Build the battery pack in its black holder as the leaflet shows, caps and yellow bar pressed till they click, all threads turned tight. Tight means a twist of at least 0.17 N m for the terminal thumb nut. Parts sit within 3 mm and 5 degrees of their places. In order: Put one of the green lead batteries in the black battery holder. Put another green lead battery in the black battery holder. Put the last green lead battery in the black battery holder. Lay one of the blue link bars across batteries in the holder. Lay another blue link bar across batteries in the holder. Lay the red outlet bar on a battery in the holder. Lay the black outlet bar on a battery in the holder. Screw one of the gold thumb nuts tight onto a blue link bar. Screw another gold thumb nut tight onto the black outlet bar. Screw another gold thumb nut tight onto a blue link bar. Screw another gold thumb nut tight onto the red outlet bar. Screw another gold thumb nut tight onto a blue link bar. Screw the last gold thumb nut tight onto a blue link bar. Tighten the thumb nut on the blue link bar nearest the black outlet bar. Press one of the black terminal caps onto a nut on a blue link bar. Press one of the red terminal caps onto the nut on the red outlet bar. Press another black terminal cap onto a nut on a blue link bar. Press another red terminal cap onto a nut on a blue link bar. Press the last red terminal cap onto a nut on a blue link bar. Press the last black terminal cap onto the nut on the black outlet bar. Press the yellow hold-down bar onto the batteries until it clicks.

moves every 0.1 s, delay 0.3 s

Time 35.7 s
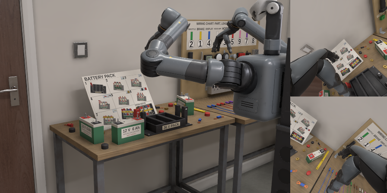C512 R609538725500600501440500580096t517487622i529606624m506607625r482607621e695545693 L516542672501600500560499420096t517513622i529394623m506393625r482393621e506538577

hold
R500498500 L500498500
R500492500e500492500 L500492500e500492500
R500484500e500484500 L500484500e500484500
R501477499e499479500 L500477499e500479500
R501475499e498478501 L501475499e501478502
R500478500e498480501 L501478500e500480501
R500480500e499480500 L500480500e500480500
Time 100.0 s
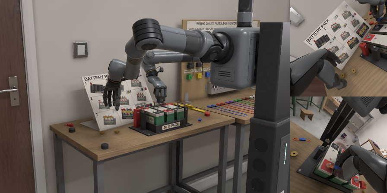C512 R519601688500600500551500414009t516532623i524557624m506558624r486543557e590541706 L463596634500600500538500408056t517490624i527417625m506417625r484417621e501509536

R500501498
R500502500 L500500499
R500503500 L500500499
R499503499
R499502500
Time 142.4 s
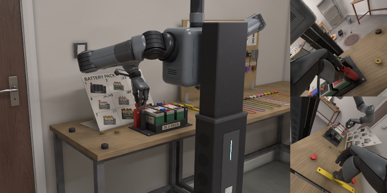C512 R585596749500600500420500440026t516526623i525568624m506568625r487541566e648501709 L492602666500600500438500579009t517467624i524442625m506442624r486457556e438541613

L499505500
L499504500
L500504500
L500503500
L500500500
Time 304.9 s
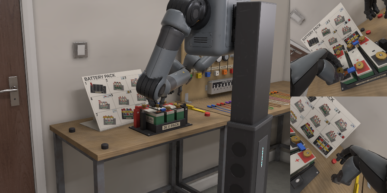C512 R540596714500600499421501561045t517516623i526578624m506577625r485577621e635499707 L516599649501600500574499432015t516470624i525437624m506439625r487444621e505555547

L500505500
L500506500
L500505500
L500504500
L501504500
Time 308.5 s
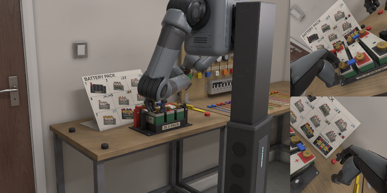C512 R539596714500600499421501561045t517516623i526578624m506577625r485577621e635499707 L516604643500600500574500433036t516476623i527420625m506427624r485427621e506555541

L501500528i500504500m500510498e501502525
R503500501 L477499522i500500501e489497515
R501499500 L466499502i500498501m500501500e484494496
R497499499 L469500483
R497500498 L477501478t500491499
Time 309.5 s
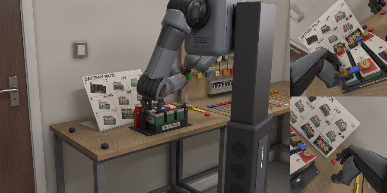C512 R540596714500600499421501561045t517516623i526578624m506577625r485577621e636499707 L510604648500600500574500432036t517480624i526427625m506428624r485427621e505555546

R502500500 L528501526i499511498e513509530
L525500530i499512498e512507531
L501500528m500510498e500502525
R503500501 L477499522i500500501e489497515
L466499502i500498501m500501500e485494496
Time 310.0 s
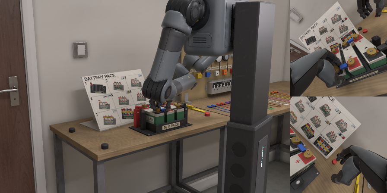C512 R539596714501600500421501561045t517516623i526578624m506577625r485577621e635499708 L522604650499600500574500433039t517479624i526427624m506421626r485424621e511558547

R497500499 L468500484i500498501m500499501e486494480
L476501477t500491499i500499500e490494475
R498500499 L486501480t499490499m500499500e494495479
L491501488t496488499
Lt498491499
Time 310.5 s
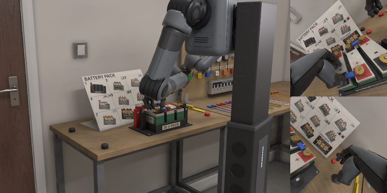C512 R540596714500600499421500561045t517516623i526578624m506577625r485577621e636499707 L512604653501600500573500432043t520487624i526428625m506427625r485427621e507556550

R500500501 L500500501t500499500
Lt501503500
L503499498
L515499487t501503500
L527500479
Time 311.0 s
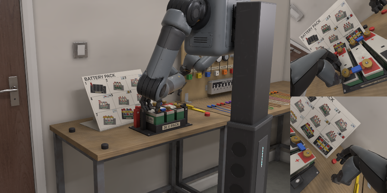C512 R540596714500600499421501561045t517516623i526578624m506577625r485577621e635499707 L509604649500600500574500432033t516476623i526427625m506427625r485427621e505555544

L529500493
L527500513e511507519
L527501525i499512499e511508530
R502500501 L524500530i499512498m500504499e511507531
L500500528i499506499m500511498e500502525
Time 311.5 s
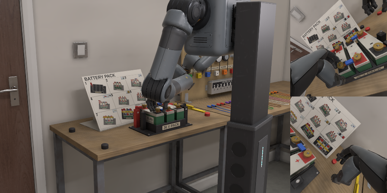C512 R539596714500600500421501561045t517516623i526578624m506577625r485577621e635499708 L518604645500600500574501433042t517480623i527417625m506426625r485427621e510556541

L477500522i500500501e489497515
L466499502i500497501m500501500
L468499483t500497500
L476501478t499491500
R498500500 L488501478t498491500
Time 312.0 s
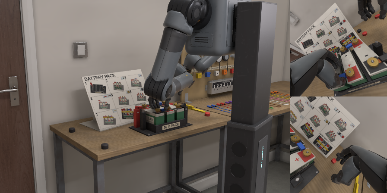C512 R541596714500600499421500561045t517516623i526578624m506577625r485577621e635499707 L518604658500600500573500432041t517486624i526429625m506428624r485427621e511558554

L505501475t496488499m500499500
L523500476e507499480
L528500493t500500499e510504499
L527500514t501503500e512508520
R502500500 L528501526i499511499e513509530
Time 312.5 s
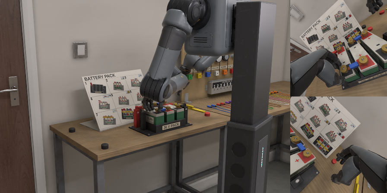C512 R539596714500600499421501561045t517516623i526578624m506577625r485577621e635499707 L514604645500600500574500432033t516477624i526427625m506427624r485427621e508556542

L525500530i499512499e512507531
L501500527i500505499m500510498e501502525
L476500522i500500499m500504500e489497515
L466500503i500498500m500501500e485495497
L468499483i500497501e486494480
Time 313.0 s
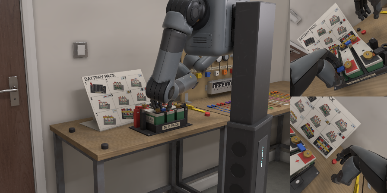C512 R539596714500600499421501561045t517516623i526578624m506577625r485577621e635499708 L524604654500600500574500433035t517479623i526429625m506426624r485423621e514559550

L476500477t500491500m500499500e489494475
L488501478t499491499
R499500501 L505501476t497488499
L524500476t499493499
L529500493t499500500
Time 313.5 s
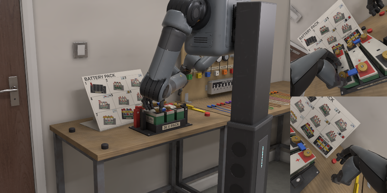C512 R540596714500600499421500561045t517516623i526578624m506577625r485577621e636499707 L511604650501600500574500432042t519485624i526427625m506427624r485427621e508556547

L527500514t500503500
R502500500 L528500526i499512499e511508530
L524500529i499512498e508506532
L501500528i500505499m500511498e499502526
L479499524i500499500
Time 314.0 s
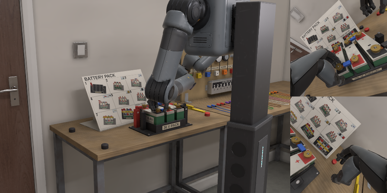C512 R539596714501600500421501561045t517516623i526578624m506577625r485577621e635499708 L520604647499600500574501433041t516478623i526422625m506419626r485427621e513558543

R501500500 L467499504m500501500
R498500499 L469500484500499500500
L478502476500496500500t500491500
L490502479500492500500t499491500
R499500500 L502501487500487501500t494490499
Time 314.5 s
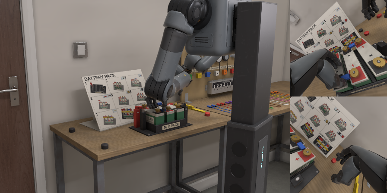C512 R541596714500600499421500561045t517516623i526578624m506577625r485577621e636499707 L515604656500600500574500432043t517487624i526428624m506428624r485427621e511558553

L514500498500482501500t497491499e522507511
L513500502500470500500t499496499e532509524
R502500501 L506500502500463500500t501502500e537509529
R501500501 L502500500500475500500
L501499499499491500500t501504500
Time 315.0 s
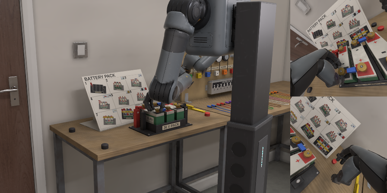C512 R539596714500600500421501561045t517516623i526578624m506577625r485577621e635499707 L515604649500600500588500453032t516476623i526428624m506428624r485427621e516559548

L499500499t500502500
hold
Lt500498500i500502500m500502500r500503500
L500500501t500496500i500504500m500505500r500505500
L499500501500501501500
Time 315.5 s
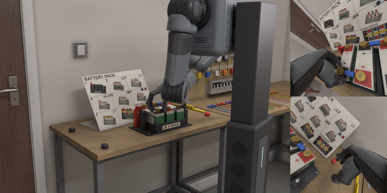C512 R540596714500600499421501561045t517516623i526578624m506577625r485577621e635499707 L515604649500600500598500482035t517479623i526428624m506428624r485427621e526561556

Lt500497500i500504500m500505500r500505500
L499501500t500497500i500504500m500505500r500505500
L499500500501501499500i500504500m500505500r500505500
Lt500497500i500504500m500505500r500505500
L500500500500501500500t500501500i500504500m500505500r500505500
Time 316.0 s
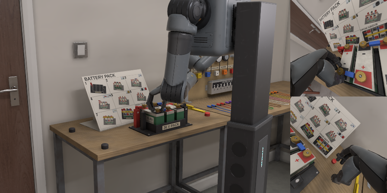C512 R540596714500600499421501561045t517516623i526578624m506577625r485577621e635499707 L515604649499600500598501481026t517475623i525432624m506433624r486433621e526561556

Li500504500m500505500r500505500
Li500504500m500502500r500505500
Li500505500m500499500r500505500
L501500499500501500500t501494499i500503499m500502499
Lt502483496i499507497m500505498
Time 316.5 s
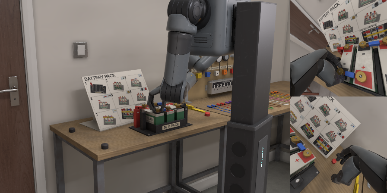C512 R540596714500600499421501561045t517516623i526578624m506577625r485577621e635499707 L515604649500600500598500479019t517475623i525438625m506440625r486441621e525561556

L501500499500504500500t502476493i499512495m500508497
L500500500500508500500t502476492i499514494m500508496
L499500500500516500500t502475491i499516494m500509496
L499500500500524500500t503471489i499518493m500510496
L499500500500529500500t503468486i498520491m500511495e470491481
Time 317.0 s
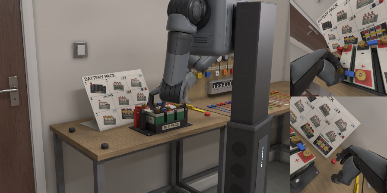C512 R540596714500600499421501561045t517516623i526578624m506577625r485577621e635499707 L515604649500600500597500475015t517471623i525439624m506441624r487445621e525561555

R500500500 L499500501500531500500t503465484i498522490m500512495
L499500501500531500500t502465484
L499500501500530500500e467486486
L499500501500525500500t500465484
L499500501500520500500
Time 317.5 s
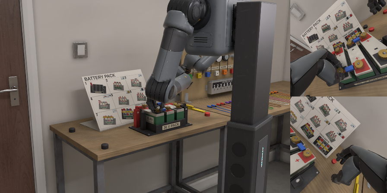C512 R540596714500600499421500561045t517516623i526578624m506577625r485577621e635499707 L515604649500600500574500432013t520470623i525439624m506442624r487445621e512558547

L499500501500512500500
hold
L501499501t502465484i498523490m500508496
hold
Lt501474490i499518493m500506497
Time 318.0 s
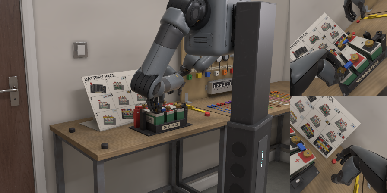C512 R540596714500600500421501561045t517516623i526578624m506577625r485577621e635499707 L514604649499600500546500411012t517470623i525439624m506444624r487445621e500552542

L501500501t501490498i500506498m500502499
Lt501501500i500499500m500499500r500499500
Lt501501500i500499500m500499500r500498500
Lt500501500i500498500m500498500r500497500
L501499501t500501500i500498500m500498500r500497500
Lt500504500i501495500m500492500r499493500
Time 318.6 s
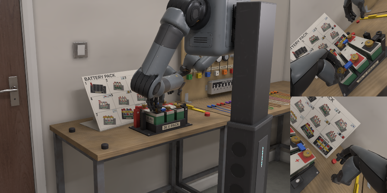C512 R540596714500600500421501561045t517516623i526578624m506577625r485577621e635499707 L514604649499600500546500411015t517472623i525438625m506443624r487445621e500552542

Lt500509500i501490500m500488500r499485500
Li501493500m500486500
Lt500503500m500492500r499491500
L500500500500498500500
L500500500500487500500
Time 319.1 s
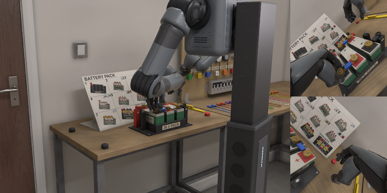C512 R540596714500600499421501561045t517516623i526578624m506577625r485577621e635499707 L515604650500600500546500411027t517477623i525431625m506435624r486436621e500552542

L500500499500476500500e524513508
L501500499501471500500
L501500500501470500500
L501500500500470500500
L501500500499470500500e529509520
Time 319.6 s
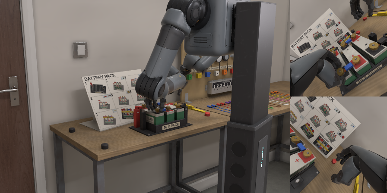C512 R540596714500600499421501561045t517516623i526578624m506577625r485577621e635499707 L515604649500600500562500421036t517480623i526427625m506427624r485427621e505555544

L501500499500470500500
L501500499500472500500
L501500500499483500500
hold
hold
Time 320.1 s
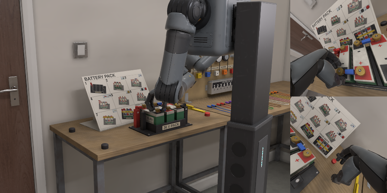C512 R540596714500600499421501561045t517516623i526578624m506577625r485577621e635499707 L515604649500600501594500467036t517480623i526427625m506427624r485427621e522561553

hold
hold
L499499499t500497500i500503500m500502500r500503500
Lt500495500i500505500m500504500r500505500
L499500500
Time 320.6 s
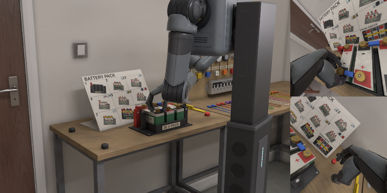C512 R540596714500600499421501561045t517516623i526578624m506577625r485577621e635499707 L515604649500600500598500482036t517480623i526427625m506427624r485427621e527561556

L499500500500501501500t500496500i500505500m500504500r500505500
Lt500497500i500505500m500504500r500505500
L500500500501501500500t500497500i500505500m500504500r500505500
Lt500497500i500505500m500504500r500505500
Lt500496500i500505500m500504500r500505500
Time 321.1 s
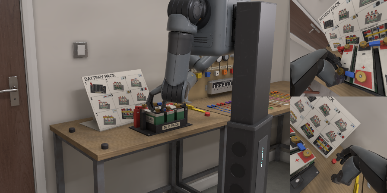C512 R540596714500600499421501561045t517516623i526578624m506577625r485577621e635499707 L515604649500600500598500481027t517475623i525433625m506431624r486432621e526561556

L500500500500501500500t500501500i500501499m500504500r500505500
Li500500499m500504500r500505500
Lm500504500r500505500
L500500500500501500500m500504500r500505500
L500500500500504500500i500499500m500502500r500505500
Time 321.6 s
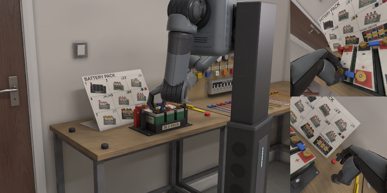C512 R540596714500600499421501561045t517516623i526578624m506577625r485577621e635499707 L515604649500600501598501479019t517473624i525438625m506438624r486440621e526561555

L501500499500508500500t501488498i500505499m500502499r500499500
L501500499500516500500t502480495i499510497m500504498
L500500500500524500500t502479494i499511497e475495484
L499499501500529500500t502478492i499514495m500506497
L499499501500531500500t501475490i499516494m500507496r500499500
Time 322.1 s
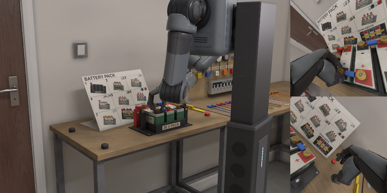C512 R540596714500600499421501561045t517516623i526578624m506577625r485577621e635499707 L515604649499600500596501473017t517473623i525437624m506441625r487447621e524561554

L499499501500531500500t501472488i499518493m500508496e467487484
L499499502500529500500t500469486i498520492m500509496
L499499502500525500500t499466484i498523490m500509496
L500499502500520500500t497467484
L500499502500511500500t496467484
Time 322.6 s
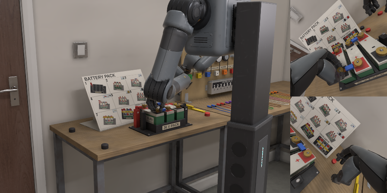C512 R540596714500600500421500561045t517516623i526578624m506577625r485577621e635499707 L515604649499600500569500428012t522468623i525437624m506442623r487443621e509556544

Lt495467484m500507497
hold
hold
Lt497482494i499512496m500504498
L500500503t501500500i500501500m500500499
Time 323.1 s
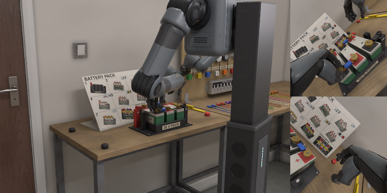C512 R540596714500600500421501561045t517516623i526578624m506577625r485577621e635499707 L515604649499600500547500412011t523468622i525437624m506444623r487443621e501552541

Lt500501500i500499500m500499500r500499500
L501499502t499501500i500498500m500498500r500498500
Lt498501500i500498500m500496501r500497500
Lt498502500i500497500r500496500
Lt496508500i501492500m500488501r499487500
L501499501t493511500i501491500m500485500r499489500
Lt494508500i500495500m500485500r499489500
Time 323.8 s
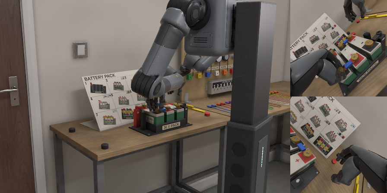C512 R540596714500600500421501561045t517516623i526578624m506577625r485577621e635499707 L514604649499600500547500412016t525471623i525435625m506443623r486441621e500552541

L500498500t496503500m500493500
L499493499m500499500
L500487500e495497501
L503484502500497501500
L507485505499493501500
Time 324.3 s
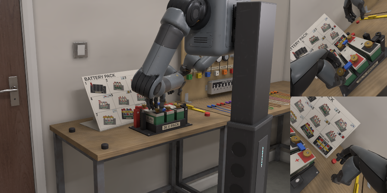C512 R540596714500600499421501561045t517516623i526578624m506577625r485577621e635499707 L515604649500600500546500411039t518481623i526426625m506425624r485427621e500552542

L515490510497488502500
L523494516496483504500
L528498519497481505500m500500501
L527502519497483504500
L519508513498488503500
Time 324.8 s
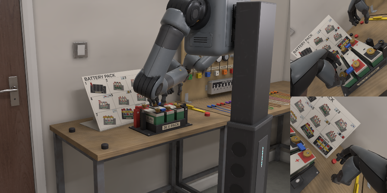C512 R540596714500600500421501561045t517516623i526578624m506577625r485577621e635499707 L518597652498600498556500417038t517481623i526426625m506426624r485426621e504555547

L509512506499493502500
L502514501e502500505
L500513499500499500500
L499510499
L500507501
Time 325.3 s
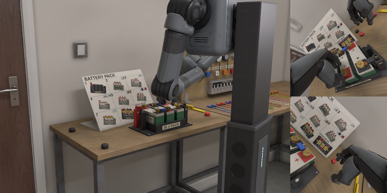C512 R540596714500600499421501561045t517516623i526578624m506577625r485577621e635499707 L529599660492599492575500434038t517481623i526427625m506426625r485426621e518560563

hold
L500501500
hold
hold
L500500500497501502500t500496501i500505500m500506500r500505500
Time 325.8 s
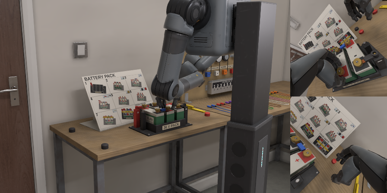C512 R540596714500600499421501561045t517516623i526578624m506577625r485577621e635499707 L529604659492599492576500435038t517481623i526427625m506426625r485426621e518560564

L501500501494501505500
L501500502493501506500t500495500i500505500m500506500r500505500
L501500502494501505500t500495500i500505500m500506500r500505500
L501500501495500504500t500494500i500505500m500506500r500505500
L501499500496500503500i500505500m500506500r500505500
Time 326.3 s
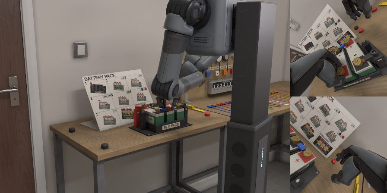C512 R540596714500600500421501561045t517516623i526578624m506577625r485577621e635499707 L529604659489599487576500434032t517478624i526430625m506430625r485430621e519559566

L500500499498501502500t500495500i499505500m500506500r500505500
Lt500495500i500501500m500501500r500505500
Lt500493498i500505499m500504498r501507500
Lt502478492i499513495m500508496
L500500500500501500500t504465484i498521491m500512494
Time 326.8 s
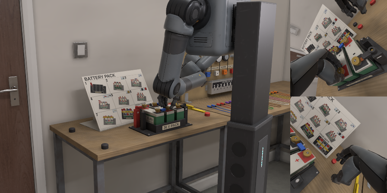C512 R540596714500600499421501561045t517516623i526578624m506577625r485577621e635499707 L529604660482596480575500433018t517472624i525436625m506438626r486437621e520559571

Lt505462481i498523490m500514494
L500499500500503500500t504466485i498521492m500512495
L500499500500507500500t504464482i498523491m500513494
L500499500500515500500i498523490
L500499500500523500500m500514493e474496488
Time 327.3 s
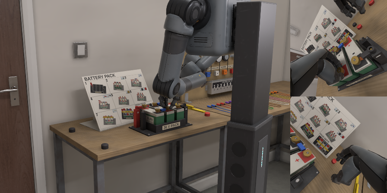C512 R540596714500600499421501561045t517516623i526578624m506577625r485577621e635499707 L529604660481596480574500433014t517468623i525438624m506438625r487444621e520559570

L500500500500527500500
L500500500500529500500
L499500500500529500500e467488487
L499500500500528500500
L499500500500524500500t499466483
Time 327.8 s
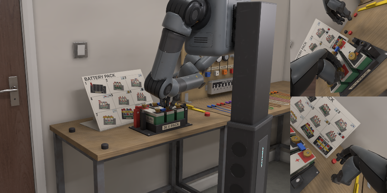C512 R540596714500600500421500561045t517516623i526578624m506577625r485577621e635499707 L529604659476596487549500413013t520467623i525437625m506438625r487444621e510557565

L497500500500519501500
L498500501500511500500
Lt496467483i498520491m500516492
hold
hold
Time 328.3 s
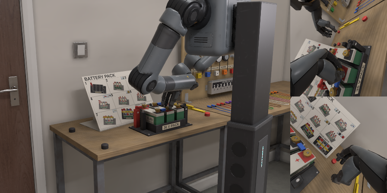C512 R540596714500600500421500561045t517516623i526578624m506577625r485577621e635499707 L530604659472596499506500400011t523466623i525440624m506438625r487444621e496551560

Lt497482494i499510497m500508497
L498501502t500499500i500500501m500500501
L498500501t500501500i500499500m500499500r500499500
L498500501t500500499i500499499m500498499r500498500
Lt500501499i500498499m500498499r500497500
